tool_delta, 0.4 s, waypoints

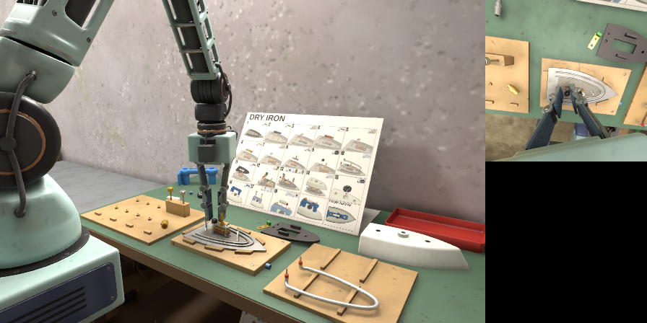R -70 293 742, 0 100 0, 97 0 -24, 18. Base. Camera 1204, 0 23 97, 100 2 0

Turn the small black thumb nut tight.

R499497502500500447500
